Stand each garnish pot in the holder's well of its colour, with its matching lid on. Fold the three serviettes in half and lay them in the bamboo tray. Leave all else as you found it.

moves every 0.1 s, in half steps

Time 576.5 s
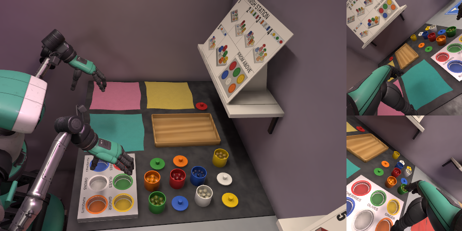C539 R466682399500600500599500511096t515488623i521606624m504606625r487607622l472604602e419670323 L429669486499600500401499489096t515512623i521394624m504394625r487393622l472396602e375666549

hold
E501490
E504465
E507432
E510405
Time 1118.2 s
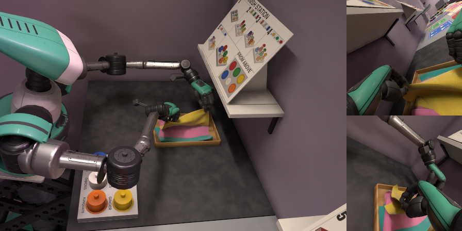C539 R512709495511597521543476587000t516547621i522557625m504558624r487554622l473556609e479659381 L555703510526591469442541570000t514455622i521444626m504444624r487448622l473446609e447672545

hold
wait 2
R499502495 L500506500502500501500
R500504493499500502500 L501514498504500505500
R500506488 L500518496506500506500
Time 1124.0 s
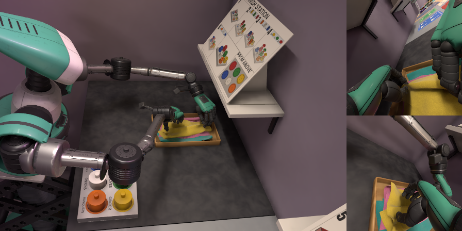C539 R516715495507598516541483590044t515517624i521577625m504577625r487577622l472579609e479659385 L555716499515597481442524578000t514455622i521444626m504444624r487448622l473446609e454672537

R502498501
hold
hold
R501502498497498501500
R503504495493500503500
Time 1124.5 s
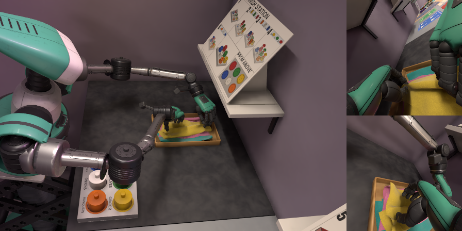C539 R517715495507599515541483590046t515516624i521577625m504577625r487577622l472579609e479659386 L556716499515597481442524578000t514455622i521444626m504444624r487448622l473446609e454672537

R506508494491500504500
R508510495488502504500
R507516497485502505500
R505516499487502506500
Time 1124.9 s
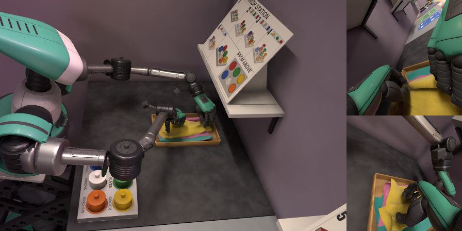C539 R518718493504600507542492590046t515516624i521577625m504577625r487577622l472579609e479659389 L556716499515597481442524578000t514455622i521444626m504444624r487448622l473446609e454672537

R502516501490500505500
R500512500493500503500
hold
R501500498498502499500
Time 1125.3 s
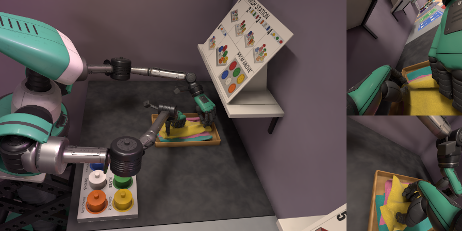C539 R518720493501600502542498591046t515516624i521577625m504577625r487577622l472579609e479660392 L556716499515597481442524578000t514455622i521444626m504444624r487448622l473446609e454672537

hold
hold
hold
R500502500t500502500i500498500m500498500r500499500l500499500
R500502500499500502500t501507499i500497500m500499500r500495500l500495500
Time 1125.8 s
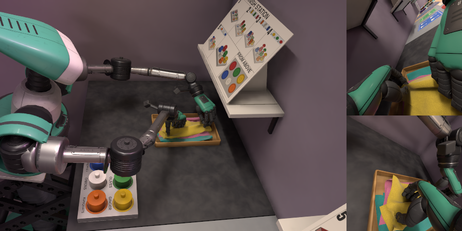C539 R518720493501600502543498590045t515517624i521577625m504577625r487577622l472579609e479659392 L556716499515597481442524578000t514455622i521444626m504444624r487448622l473446609e454672537

R498502499t501515498i500493500m500497500
Rt502522495i500489498m500495499r500495500l500496500
Rt501519496i500490498m500493499r500496500l500496500
Rt501511497i500493498m500494499r500495500l500495500
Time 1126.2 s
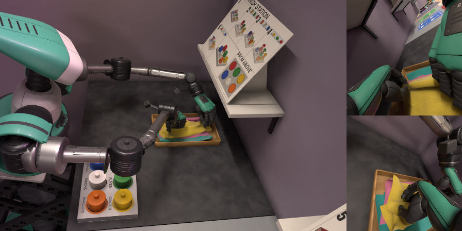C539 R518721493500600501543499590016t517537620i521566624m504572624r487571622l472574609e479660392 L556716499515597481442524578000t514455622i521444626m504444624r487448622l473446609e454672537

Rt500506498i500494499m500494499r500495500l500494500
R499500497t500501501i500497500m500496500r500495500l500495500
Rt500503500i500496500m500496500r500496500
Rt500504500i500496500m500496500r500496500l500497500
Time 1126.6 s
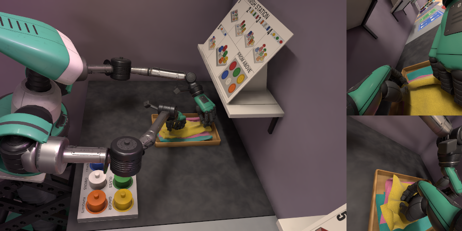C539 R518721493500600501543499590006t517542620i521561623m504566624r487565622l472567610e479660392 L556716499515597481442524578000t514455622i521444626m504444624r487448622l473446609e454672537

R498498499t500503500i500497500r500496500l500496500
Rt500505499i499496500m500496500r500496500l500496500
Rr500496500l501496500
Rt500502500l501497500
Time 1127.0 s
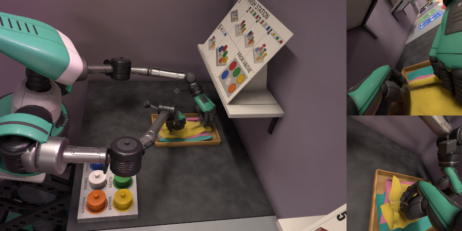C539 R518721493500600501543499590001t516544620i520558624m504561624r487561622l472563610e479659392 L556716499515597481442524578000t514455622i521444626m504444624r487448622l473446609e454672537

Rt500499501i500498500r500497500l500497500
Rt500497502i501499500m500500501l500497500
Rt500495502i501500500r500497499
Rt500495502
Ri500501501r500498500l500499500
Rt499497501i500501501
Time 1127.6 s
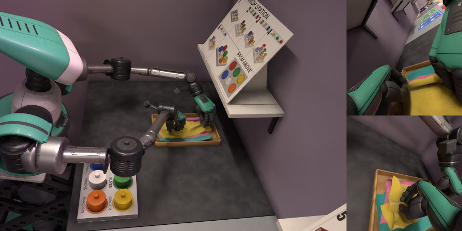C539 R518721493500600501543499590006t516538623i521559625m504561625r487556622l472559610e479659392 L556716499515597481442524578000t514455622i521444626m504444624r487448622l473446609e454672537

Rl500499500
Rt500502500i500499500m500498500r500499500l500499500
Rt501509497i499495498m500496499
Rt502517494i499491497m500495499l500499500
Rt502516493i499491497m500495498r500499500l500499500
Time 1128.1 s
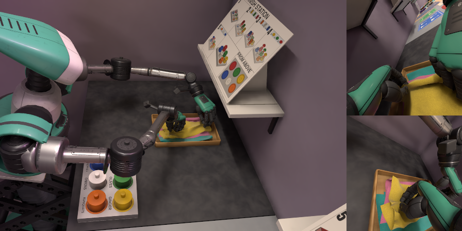C539 R518721493500600501543499590000t516543622i520556624m504557624r487555622l472557610e479659392 L556716499515597481442524578000t514455622i521444626m504444624r487448622l473446609e454672537

hold
Ri500491497r500498500l500499500
R499500497t502513495m500497499
Rl500499500
hold
Rt502514494i499490496m500497499l500499500
R499498502m500496499r500499499 L499498502
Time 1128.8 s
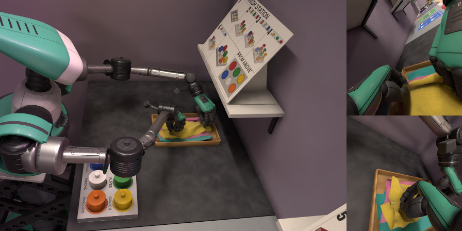C539 R518721492500600501543499590000t516544622i521557625m504556624r487554622l472556610e479659392 L555716499515597481442524578000t514455622i521444626m504444624r487448622l473446609e454672537

R499492502504500498500 L498496503498500499500
R498486503507500497500 L500494504
R495482504510500495500l500499500 L499494506498500499500
R493480508513500494500 L499492506497502498500
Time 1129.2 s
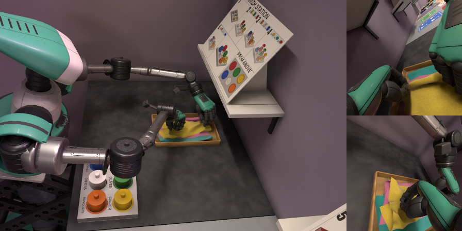C539 R518718493503600505543494590000t515544622i520557625m504555624r487553621l472555610e479659390 L555715500515597480442525577000t514455622i521444626m504444624r487448622l473446609e453672537

R492480509513500494500 L497492510497500498500
R493480512512500496500 L498492508497500498500
R493482512512500496500 L498492508497500498500
R493484512510500495500 L498492508
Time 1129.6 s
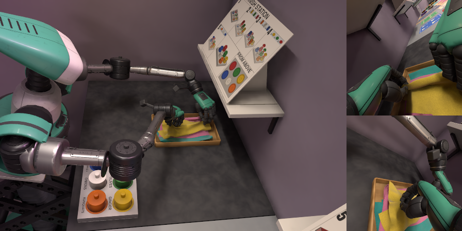C539 R517715496507599514543484589000t515544622i520557625m504555624r487553621l472554610e480658387 L555714501517596477443528577000t514455622i521444626m504444624r487448622l473446609e452673538

R495488509509500496500 L498492508498500499500
R494492506507500497500 L500494504
hold
hold
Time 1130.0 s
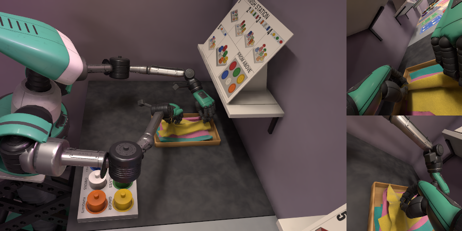C539 R516713497509598519542479588000t515544622i520557625m504555624r487553621l472554610e480659386 L555713502517596477443529577000t514455622i521444626m504444624r487448622l473446609e452673539

hold
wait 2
R500490504 L498492503498500496500
R500480507503500499500 L498484508496500495500
R500470512 L496476514492500493500
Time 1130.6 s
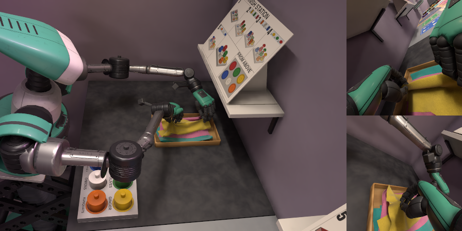C539 R516711498509598519542479588000t515544622i520557625m504555624r487553621l472554610e480658387 L555712503519595475443531576000t514455622i521444626m504444624r487448622l473446609e451673540

R499464513503500499500 L497470517490500494500
R500460516504500498500 L496468519490500494500
R500460516 L496468519491500492500
R499460518 L495470520492500493500
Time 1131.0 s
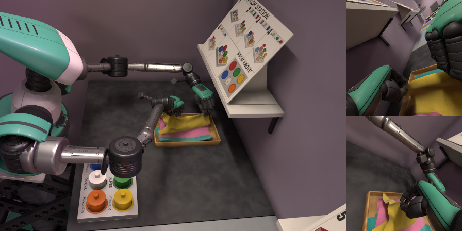C539 R516703501510597522542476588000t515544622i520557625m504555624r487553621l472554610e480655388 L555705506523592469445539574000t514455622i521444626m504444624r487448622l473446609e449673543

R498462520503500499500 L497470521492500493500
R498462520 L497470521490500494500
R498462520504500498500 L494472522490500494500
R497462521 L494472522491500495500
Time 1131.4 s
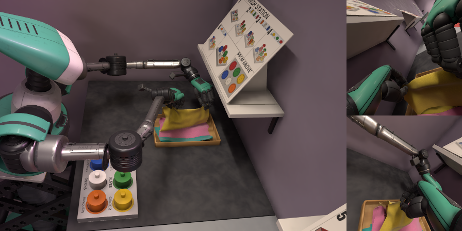C539 R516696506511597523542474587000t515544622i520557625m504555624r487553621l472554610e479652391 L554699511528589463447546571000t514455622i521444626m504444624r487448622l473446609e447673545

R496464523501502498500 L496472523492500493500e493492512
R496464523503502499500e497478521 L494472525492500493500
R496466523503502499500 L495474525492500493500
R498472520 L496478519493500496500
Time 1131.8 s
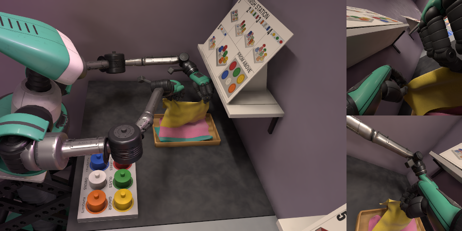C539 R515688511512596524542473586000t515544622i520557625m504555624r487553621l472554610e479648395 L553693516532585458449553568000t514455622i521444626m504444624r487448622l473446609e445672547

R498482515 L497486512
L499492506498500499500
R499496502 L499496502
hold
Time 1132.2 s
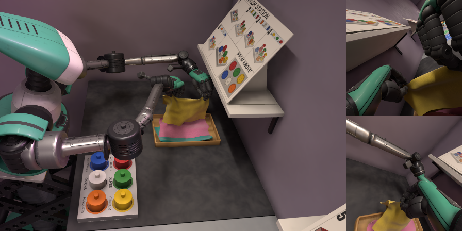C539 R515686513512596525543473586000t515544622i520557625m504555624r487553621l472554610e478647398 L553691517533584456450554567000t514455622i521444626m504444624r487448622l473446609e445671547

hold
hold
hold
hold
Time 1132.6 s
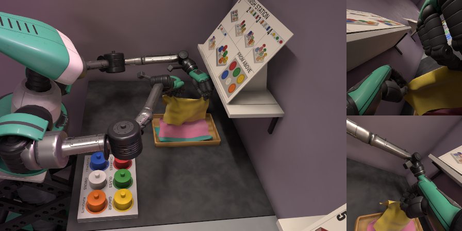C539 R515686513512596525542473586000t515544622i520557625m504555624r487553621l472554610e478647398 L553691517533584456450554567000t514455622i521444626m504444624r487448622l473446609e445671547

hold
hold
hold
hold
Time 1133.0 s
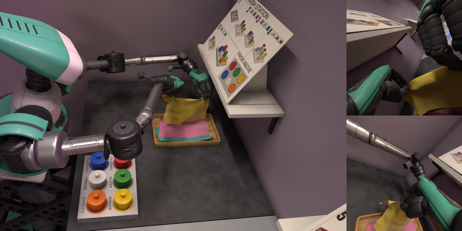C539 R515686513512596525542473586000t515544622i520557625m504555624r487553621l472554610e478647398 L553691517533584456450554567000t514455622i521444626m504444624r487448622l473446609e445671547

hold
hold
R500496504 L499498502
R498494511501500498500
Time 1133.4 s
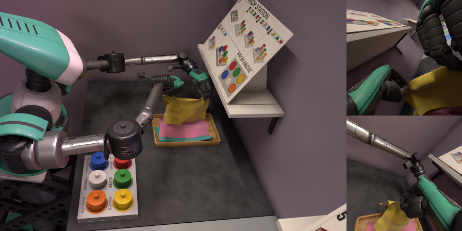C539 R515686513512596525543473586000t515544622i520557625m504555624r487553621l472554610e478647398 L553691517533584456450554567000t514455622i521444626m504444624r487448622l473446609e445671547

R498492520 L498500503
R497492524503500499500 L497500505
R498492520 L497500505
R497494512 L498498503
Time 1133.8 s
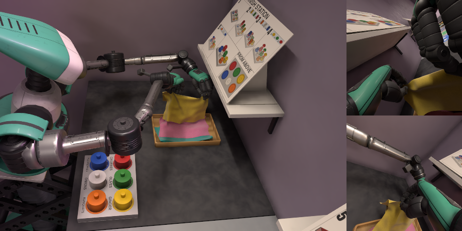C539 R514684517512596526542471586000t515544622i520557625m504555624r487553621l472554610e478647402 L553691518533584456450554567000t514455622i521444626m504444624r487448622l473446609e445671548

R499496506501500498500 L499498502
hold
hold
R500498500r500499500
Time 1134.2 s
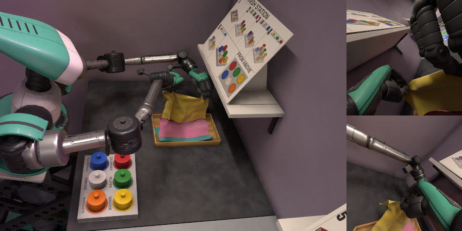C539 R514684518513596526542471586000t515544622i520557625m504555624r487553621l472554610e477647402 L553691519533584456450554567000t514455622i521444626m504444624r487448622l473446609e445671548

hold
hold
hold
hold
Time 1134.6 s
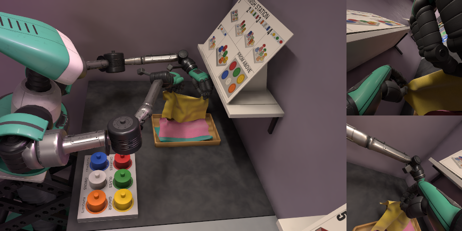C539 R514684518513596526542471586000t515544622i520557625m504555624r487552621l472554610e477647402 L553691519533584456450554567000t514455622i521444626m504444624r487448622l473446609e445671548

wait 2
R499502495 L500500496
R498506487 L502502489
R501510479499502502500 L500504484502500501500
R501514475 L502506480
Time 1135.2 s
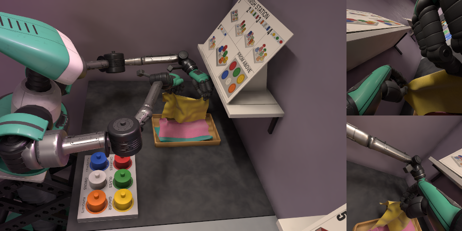C539 R514685516513596526543471586000t515544622i520557625m504555624r487552621l472554610e478647400 L553692517532584457450554567000t514455622i521444626m504444624r487448622l473446609e445672547

R501516475497500501500 L502506480503500502500
R500516477 L502508480
R502516478 L502508480503500502500
R502516478499500502500 L502510480
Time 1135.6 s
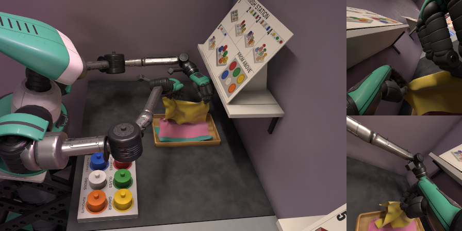C539 R515689511513596525543472586000t515544622i520557625m504555624r487552621l472554610e479648395 L553694513531586459449552568000t514455622i521444626m504444624r487448622l473446609e445672547

R500518477 L501510482503500502500
R501518475497500501500 L501512482503500502500
R503520476 L501512482505500503500
R503518479 L502512485
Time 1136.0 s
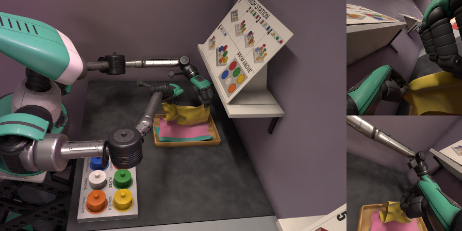C539 R515693506512596524543473586000t515544622i520557625m504555624r487552621l472554610e479650391 L554696509530587461448549570000t514455622i521444626m504444624r487448622l473446609e446673546

R500514484 L503508488503500502500
R500510488 L501508491
R501506494499500502500 L500502496502500501500
hold
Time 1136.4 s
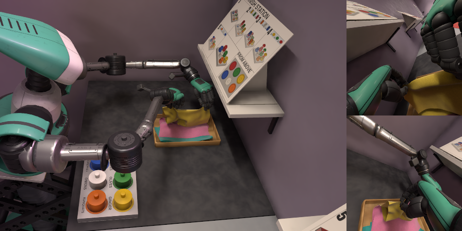C539 R516695503512597523543474586000t515544622i520557625m504555624r487552621l472554610e479651389 L554698507529588463447547571000t514455622i521444626m504444624r487448622l473446609e447673545

R497498501
hold
hold
hold
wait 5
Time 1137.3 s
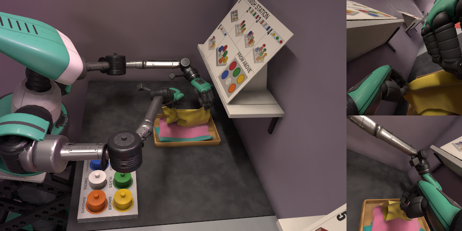C539 R515695503511597523543474586000t515544622i520557625m504555624r487552621l472554610e479651389 L554698507528588463447547571000t514455622i521444626m504444624r487448622l473446609e447673545

R500500493 L499500495500502500500
R499502486501498498500 L498502487
R498502476501496498500 L498504480500504500500
R499502471503494499500 L498504476502506501500
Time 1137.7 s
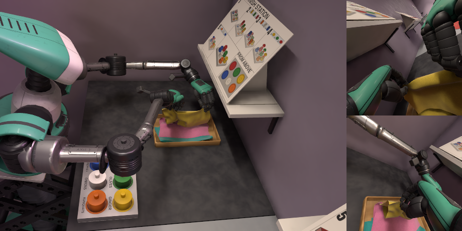C539 R515696500512596524541473587000t515544622i520557625m504555624r487552621l472554610e479651386 L554699504528588462449547572000t514455622i521444626m504444624r487448622l473446609e447673545

R498502468 L498504473502506501500
R498504468503496499500 L499502474500506500500
R497504470501494498500 L498504476500506500500
R497504470500494500500 L498504476501506503500
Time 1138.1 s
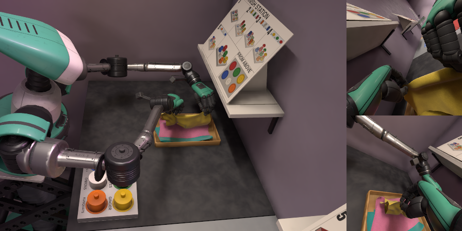C539 R515697494512596526538472588000t515544622i520557625m504555624r487552621l472554610e479652379 L553700499525589461452546575000t514455622i521444626m504444624r487448622l473446609e449674543

R498504468502496501500 L498504473502506501500
R498504468503496499500 L497504475500506500500e505496496
R498502476 L497502477500504500500
R498500485500496500500 L498500487
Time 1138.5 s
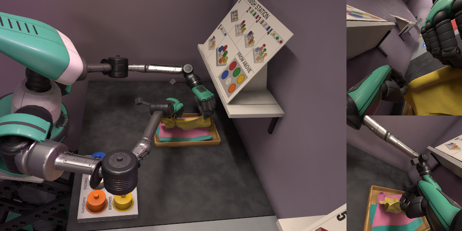C539 R514697488511596527536470589000t515544622i520557625m504555624r487552621l472554610e478653372 L553700494523589461454546576000t514455622i521444626m504444624r487448622l473446609e450673541

R498500492 L500500493500502500500
hold
hold
hold
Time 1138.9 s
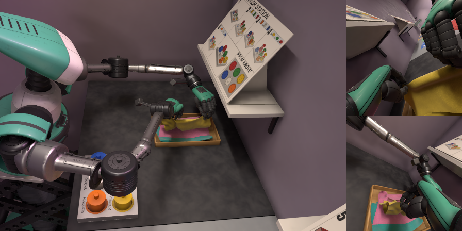C539 R514697487511596527535471589000t515544622i520557625m504555624r487552621l472554610e478654371 L553701494523589461455546577000t514455622i521444626m504444624r487448622l473446609e450673541

hold
hold
L499498502
hold
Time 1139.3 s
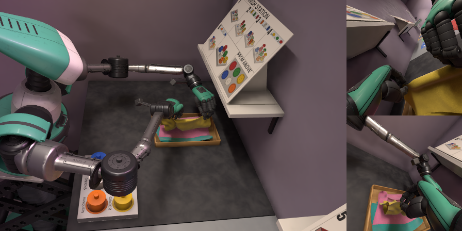C539 R514697487511596527535471589000t515544622i520557625m504555624r487552621l472554610e478654371 L553701494523589461455546577000t514455622i521444626m504444624r487448622l473446609e450673541

hold
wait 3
R500502504 L500498504
R499504509 L499496509500498500500
R500506516 L498494515498498499500
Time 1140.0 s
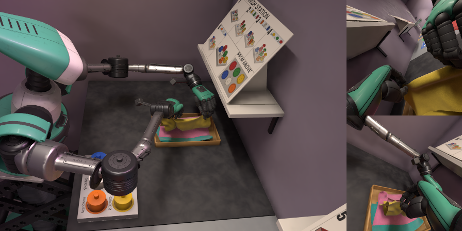C539 R514698488511596527535471589000t515544622i520557625m504555624r487552621l472554610e478654372 L553700495523589461454546576000t514455622i521444626m504444624r487448622l473446609e450673541

R499508521 L498492520498498499500
R499510521 L498492520498498499500
R499510521 L498492520498498499500
R499508521 L498492520497498498500
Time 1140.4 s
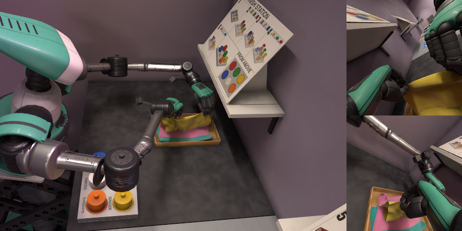C539 R514700492511596527535471589000t515544622i520557625m504555624r487552621l472554610e479655376 L552699499525588460454547575000t514455622i521444626m504444624r487448622l473446609e449673543

R499508521 L498492520
R500508516 L498494515498498499500
R501506510 L498496511
R500502504 L500496504500498500500
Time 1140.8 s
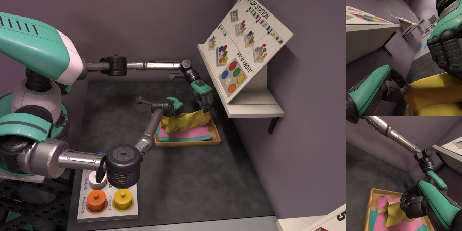C539 R514702496511596527535471589000t515544622i520557625m504555624r487552621l472554610e479656380 L552698502526587459453548574000t514455622i521444626m504444624r487448622l473446609e448673544

L499498502
hold
hold
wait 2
R498490503 L498492503498500499500
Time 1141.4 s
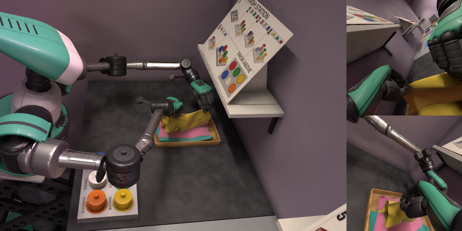C539 R514702496511596527535471589000t515544622i520557625m504555624r487552621l472554610e479656380 L552698502526588459453548574000t514455622i521444626m504444624r487448622l473446609e448673544

R496482507 L496486507497500498500
R493472512 L493478512495500497500
R492468514 L491476515493500496500
R491466518 L491476518493500496500
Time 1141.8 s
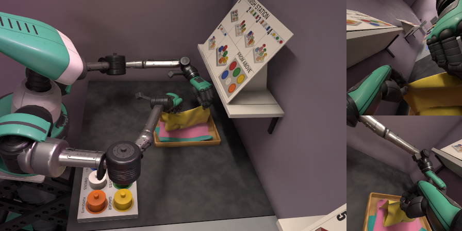C539 R513697498511596527535471589000t515544622i520557625m504555624r487552621l472554610e479654382 L551694505528586456454552572000t514455622i521444626m504444624r487448622l473446609e446673546

R490470520 L491478518495500497500
R490474520 L490478520496502495500
R491474523 L490480520496502495500
R489474526 L491480523495500497500
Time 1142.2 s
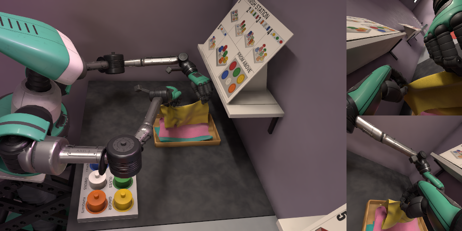C539 R512691503511596527535471589000t515544622i520557625m504555624r487552621l472554610e479651385 L550689509530583453456556570000t514455622i521444626m504444624r487448622l473446609e444673548

R489476526 L490482524496500500500
R490480529500498500500 L491484527497502498500
R489482531 L491486527
R491486527500498500500 L491490523498502499500
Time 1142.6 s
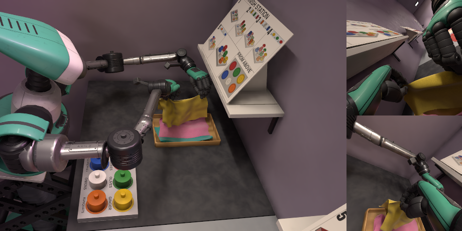C539 R509687509510596527534471589000t515544622i520557625m504555624r487552621l472554610e479649391 L548686514531581451457558569000t514455622i521444626m504444624r487448622l473446609e443672549

R494490517 L492494516
R498494508 L496496507
hold
hold
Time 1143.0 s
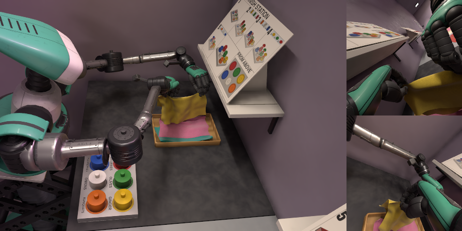C539 R509686511510596527534471590000t515544622i520557625m504555624r487552621l472554610e479648393 L547685516531581450457558569000t514455622i521444626m504444624r487448622l473446609e443672549

hold
hold
hold
hold
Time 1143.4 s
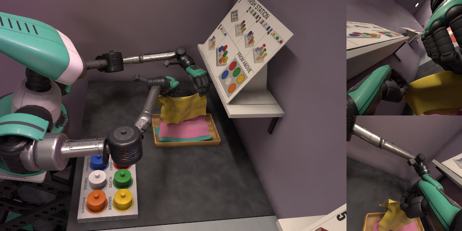C539 R509686511510596527534471590000t515544622i520557625m504555624r487552621l472554610e479648393 L547685516531581450457558569000t514455622i521444626m504444624r487448622l473446609e443672549

hold
hold
L500498500498500499500
hold
